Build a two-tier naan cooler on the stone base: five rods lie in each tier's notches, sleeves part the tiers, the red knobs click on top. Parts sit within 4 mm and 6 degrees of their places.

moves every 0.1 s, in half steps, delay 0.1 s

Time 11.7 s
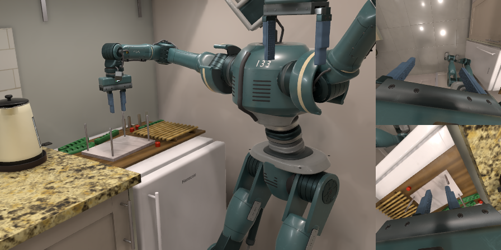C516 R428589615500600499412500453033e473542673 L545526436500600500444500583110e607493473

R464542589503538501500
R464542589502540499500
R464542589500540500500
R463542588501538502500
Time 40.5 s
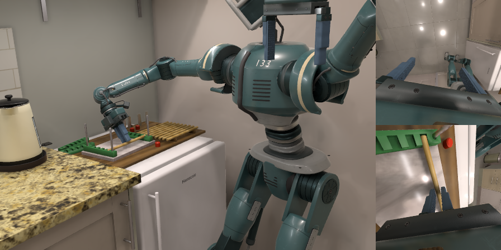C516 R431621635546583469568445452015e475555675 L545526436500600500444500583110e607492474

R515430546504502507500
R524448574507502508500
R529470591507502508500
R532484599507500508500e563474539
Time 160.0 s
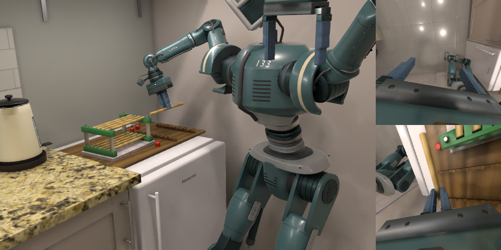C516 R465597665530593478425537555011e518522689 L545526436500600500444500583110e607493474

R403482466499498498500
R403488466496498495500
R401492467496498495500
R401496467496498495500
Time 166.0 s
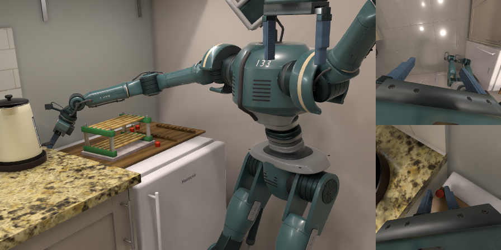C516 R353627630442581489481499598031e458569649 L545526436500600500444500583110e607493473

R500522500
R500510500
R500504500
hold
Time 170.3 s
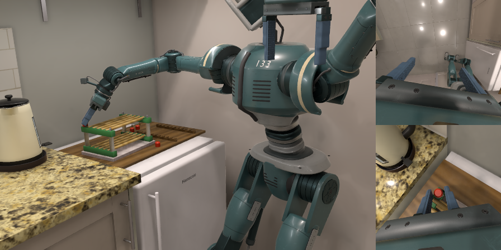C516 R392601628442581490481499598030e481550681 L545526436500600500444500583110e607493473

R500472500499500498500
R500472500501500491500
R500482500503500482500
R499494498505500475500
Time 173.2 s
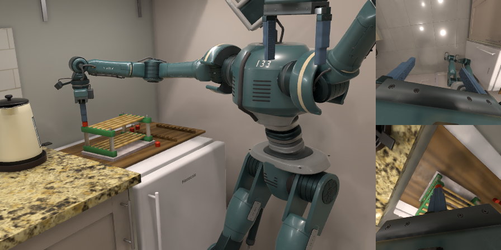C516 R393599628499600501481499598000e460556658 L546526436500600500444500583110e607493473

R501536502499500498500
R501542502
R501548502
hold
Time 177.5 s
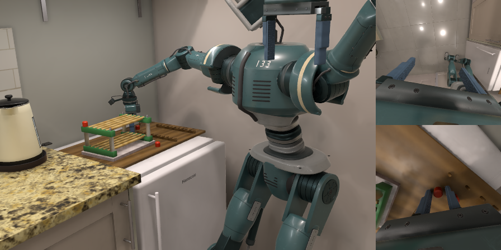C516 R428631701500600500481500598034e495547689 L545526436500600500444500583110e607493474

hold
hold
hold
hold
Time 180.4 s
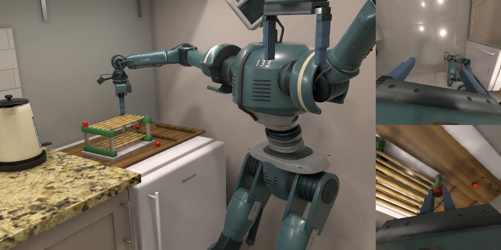C516 R423602673499600500481500598020e496545689 L546526436500600500444500583110e607492473

R500532500
R500538500
hold
hold
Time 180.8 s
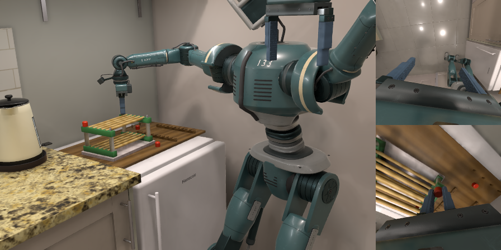C516 R423602673498600500482499598020e496544689 L546526436499600500444500583110e607492473

hold
R500528500
R500516500
R500506500
R500498500
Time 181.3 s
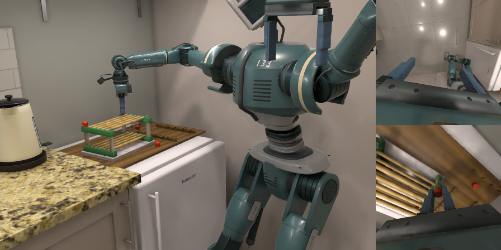C516 R423602673499600500481500598020e496545689 L545526436500600500444500583110e607493473

R500496500
hold
hold
R500500500500500500500
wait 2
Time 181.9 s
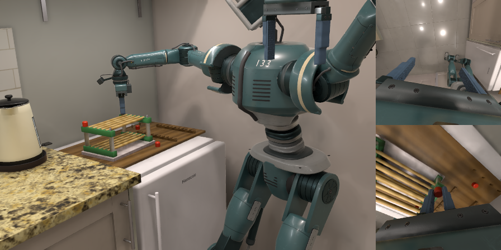C516 R423602673499600500481500598020e496544689 L545526436500600500444500583110e607493473

hold
R500500500500500500510
hold
hold
hold
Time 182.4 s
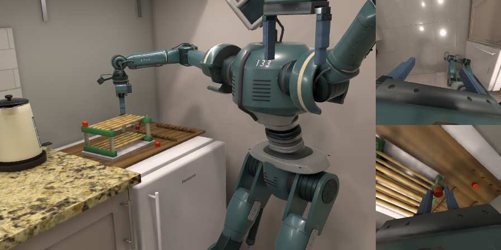C516 R423602673499600500481499598030e496544689 L545526436500600500444500583110e607493473

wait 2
R500480500
R501458502499500498500
R505450515
R509460533500500500503
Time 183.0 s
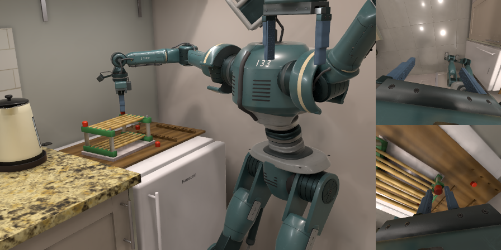C516 R423597673500600500481500598030e497544689 L545526436500600500444500583110e607493473

R516490562
R521520584
R524546595e533498510
R522558594e521504508
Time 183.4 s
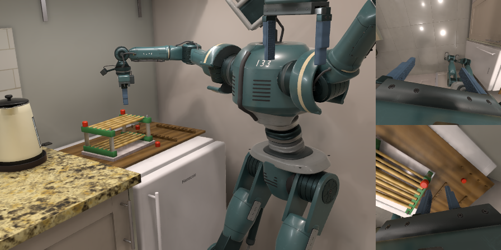C516 R428598690500600500481500598033e502543691 L545526436500600500444500583110e607493473

R522568588
R520576582
R518582570
R513580553
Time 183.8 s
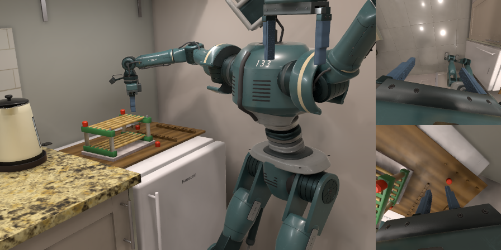C516 R432614707500600500481500598033e504544691 L545526436500600500444500583110e607493473

R506562532
R502542514
R501520504
hold
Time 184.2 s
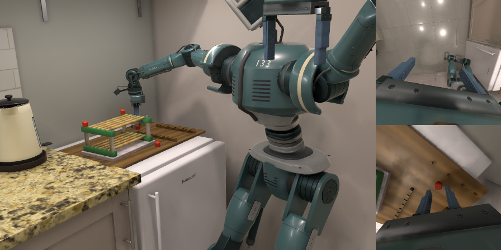C516 R433624711500600500481500598033e501545691 L545526436500600500444500583110e607493473

R500500500
hold
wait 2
R500510500
R500520500
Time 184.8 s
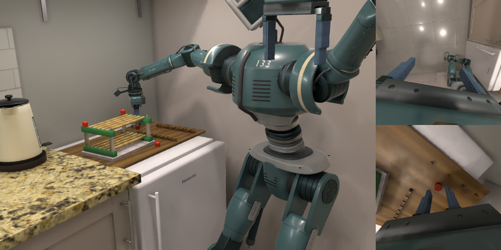C516 R433624711500600500481500598033e501545691 L545526436500600500444500583110e607493473

R500526500
R500528500e493510498
R500526500e491512499
R500520500e496510499
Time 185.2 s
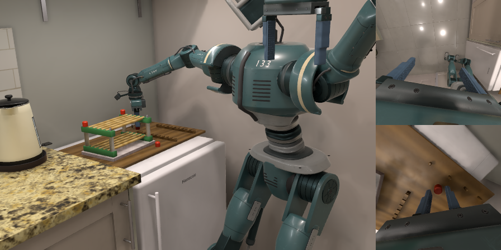C516 R433629711500600500481500598033e499547690 L545526436500600500444500583110e607493473

R500510500e497502499
hold
hold
R500500500500500500477
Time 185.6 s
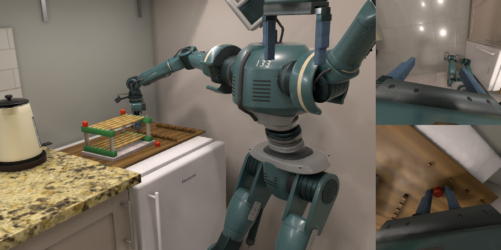C516 R433631711500600500481500598033e499548690 L545526436500600500444500583110e607493473

hold
hold
hold
hold
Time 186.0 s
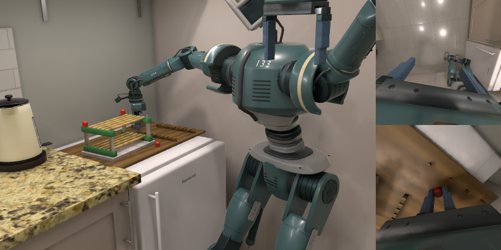C516 R433631711500600500481500598020e499548690 L545526436500600500444500583110e607493473

hold
R500484500
R499466498
R504448492
R507438481
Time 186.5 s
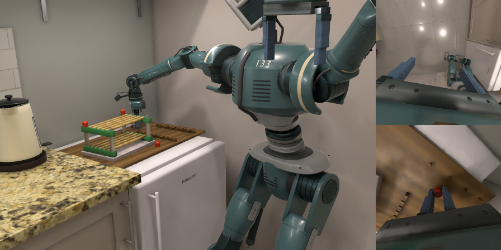C516 R433627711500600500481499598020e502546691 L545526436500600500444500583110e607493474

R514436458
R522440432e544484511
R526446418
R527450414
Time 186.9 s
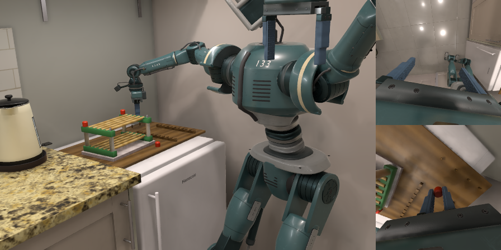C516 R437613700500600501481499598020e510542693 L545526436500600500444500583110e607493473

R529456413
R530458410
R529460409e520494502
R529460409e513500502
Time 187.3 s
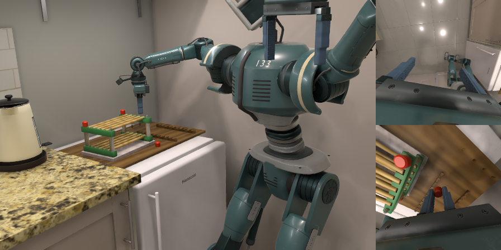C516 R442604682499600501481499598020e516539693 L545526436500600500444500583110e607493473

R529464409
R529468409
R529478413
R525488422
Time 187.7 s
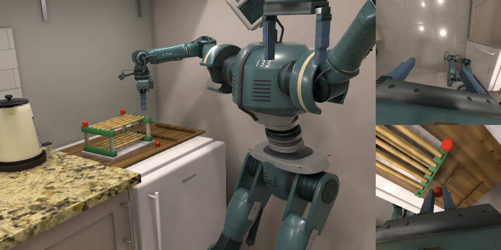C516 R449596660499600501481499598020e516538693 L545526436500600500444500583110e607493473

R515502449
R507514475
hold
R501506497
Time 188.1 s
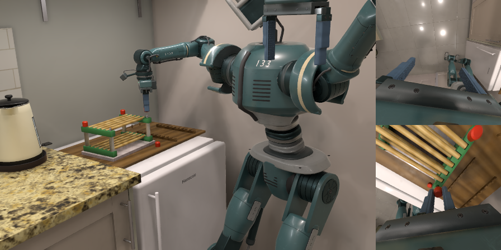C516 R451597653500600500481500598020e515538693 L545526436500600500444500583110e607493473

hold
hold
R499508503
R501514502e498510501
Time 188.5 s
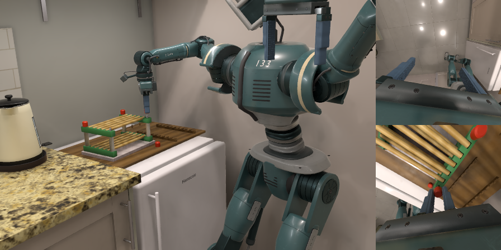C516 R451598653500600500481500598020e514538693 L545526436500600500444500583110e607493473

R500518500e498508501
R500518500
R500522500
R500524500
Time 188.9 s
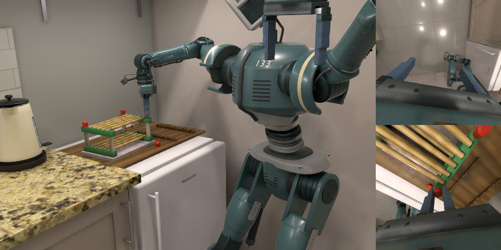C516 R452602653500600500481500598020e514539693 L545526436500600500444500583110e607493473

R500524500
R500530500
hold
R500532500
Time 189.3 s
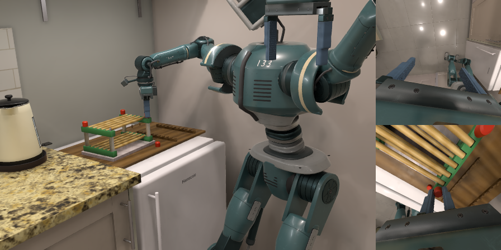C516 R451602653499600500481499598020e514538693 L546526436500600500444500583110e607493473

hold
hold
R500522500
R500514500
R500506500
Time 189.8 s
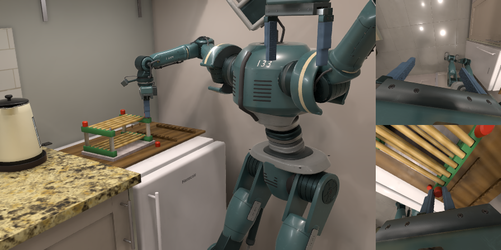C516 R451602653499600500481500598020e514538693 L545526436500600500444500583110e607493473

R500498500
hold
hold
hold
R500498500499500498510
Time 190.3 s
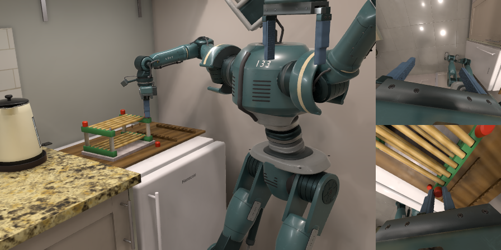C516 R451602653499600500481500598020e514538693 L545525436500600500444500583110e607493474

hold
hold
hold
hold
hold
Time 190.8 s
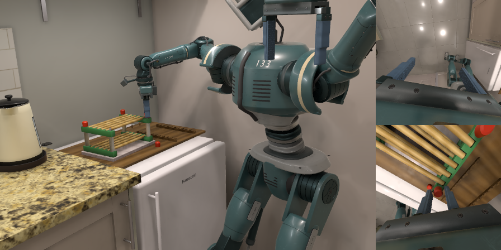C516 R451602653500600500481500598030e514538693 L545526436500600500444500583110e607493473

R500482500
R500462500500502500500
R503444497500510500500
R504442494500520500503e503504501
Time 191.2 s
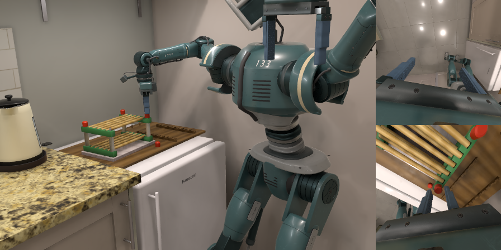C516 R452595653500600500484500599030e515538693 L545526436500600500444500583110e607493473

R508458491500528500500
R510482491500534500500
R510498491500538500500
R510506491500540500500
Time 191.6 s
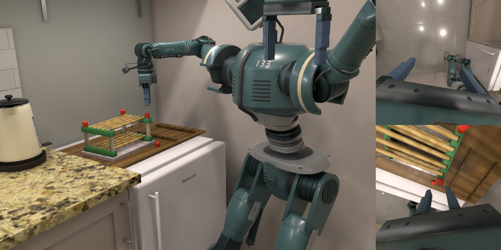C516 R454590651500600500512500599033e515538693 L545526436500600500444500583110e607493474

R511510490500538500500
R511514490500538500500
R510518491500538500500e500502500
R510520491500538500500
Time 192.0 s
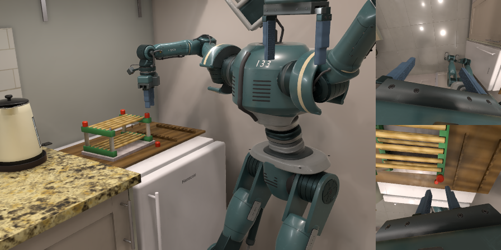C516 R456593649500600500539500592033e516537693 L545526436500600500444500583110e607493473

R509524489500538500500
R511526490500538500500
R510528491500538500500
R510532491500538500500
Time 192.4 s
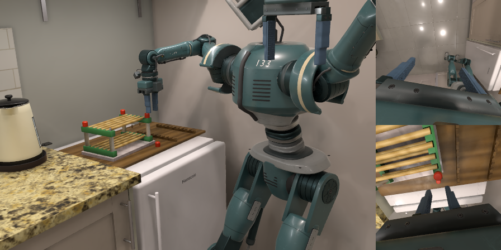C516 R458598647500600500560500580033e516536693 L545526436500600500444500583110e607493473

R511538490500540500500
R511542490500538500500
R510548491500538500500e492506501
R510558491500538500500
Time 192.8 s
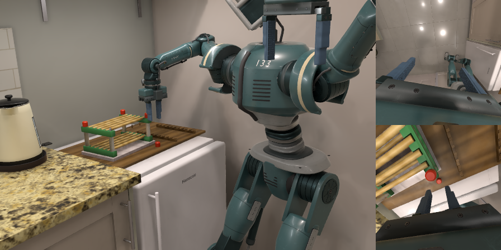C516 R460607645500600501580500560033e515535693 L545526436500600500444500583110e607493473

R508570491500532500500
R506576494500524500500
R503562497500514500500
R502542499
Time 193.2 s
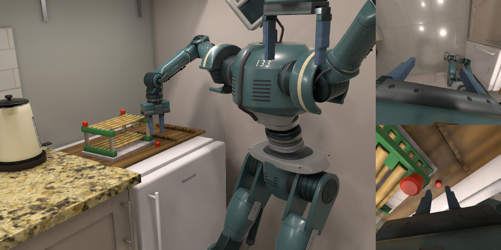C516 R461621643500600501590500544033e510536692 L545526436500600500444500583110e607493473

R500520500
hold
hold
R500508500
R499520498
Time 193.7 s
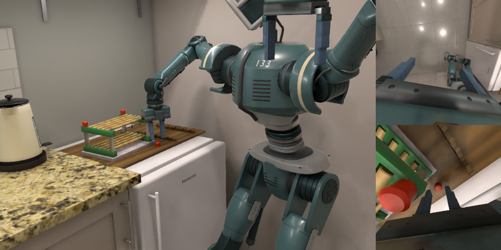C516 R461624643500600501590500544033e508537692 L545526436500600500444500583110e607493473

R499526498
R500528500
R500524500
R500520500
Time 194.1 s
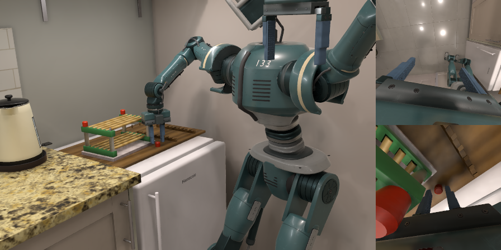C516 R461630643500600501590500544033e505538691 L545526436500600500444500583110e607493473

hold
hold
R500500500
R500500500498500501476
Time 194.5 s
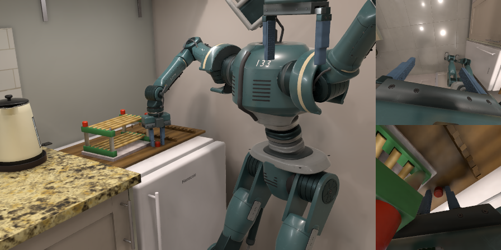C516 R461631643500600501590500544033e504538691 L545526436500600500444500583110e607493473

hold
hold
hold
hold
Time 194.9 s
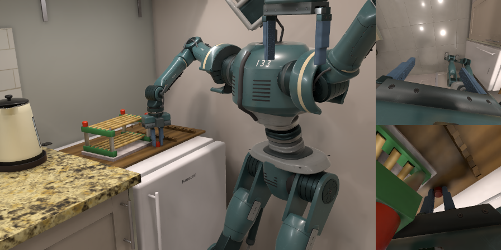C516 R461631643500600500590500544020e505538691 L545526436500600500444500583110e607493473

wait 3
R500482500
R500464500e520498504
R494442496e525500507
R486428488
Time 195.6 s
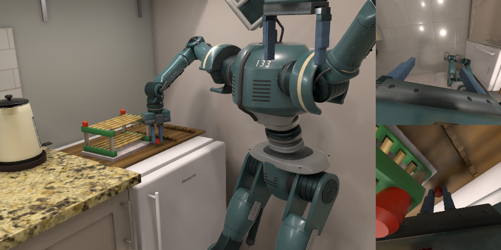C516 R461624643500600500590501544020e508537692 L545526436500600500444500583110e607493473

R465426469
R445434453
R433442442
R430448439
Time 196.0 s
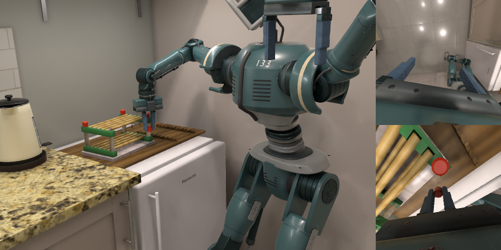C516 R451610634500600500590500544020e499541690 L545526436500600500444500583110e607493473

R427450437
R425452436
R424456434
R424462434
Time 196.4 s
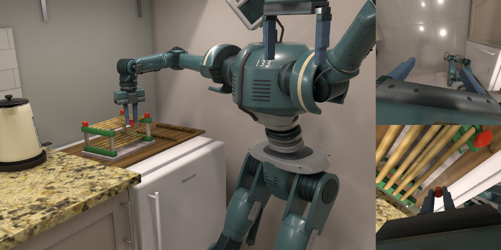C516 R433599619500600500590500544020e480550680 L545526436500600500444500583110e607493473

R427470437
R436482445
R457500464
R477514482
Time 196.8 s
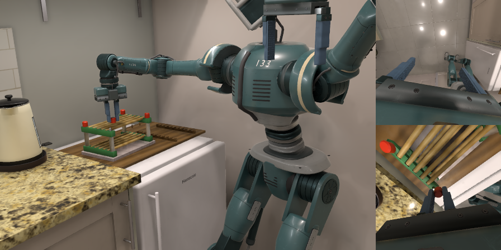C516 R421596609500600500590500544020e467555667 L545526436500600500444500583110e607493473

R494514494
hold
hold
hold
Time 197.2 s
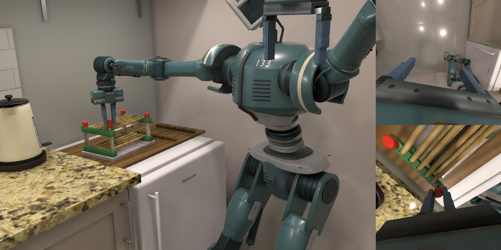C516 R421597609500600500590500544020e467556667 L545526436500600500444500583110e607493473

R500506500
R500512500
R500516500
R500518500
R500518500
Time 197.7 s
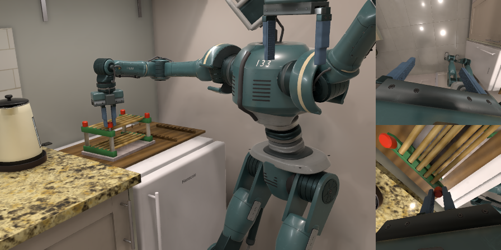C516 R421600609500600500590500544020e467557667 L545526436500600500444500583110e607493473

R501518502
R500520500
R500522500
R500530500
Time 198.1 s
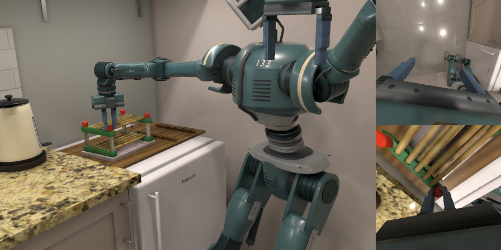C516 R421603609499600500590501544020e467557667 L546526436500600500444500583110e607493473

R500534500
R500536500501500497500
hold
hold
R500526500
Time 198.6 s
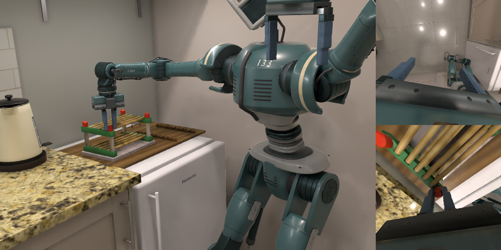C516 R421603609499600500590501543020e467557667 L546526436499600500444500583110e607493473

R500516500
R500506500
R500498500
hold
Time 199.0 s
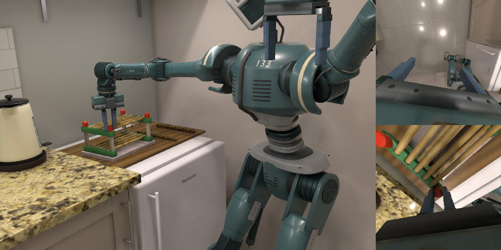C516 R421603609500600500590500544020e467557667 L545526436500600500444500583110e607493473

R500496500
hold
hold
R500500500500500500500
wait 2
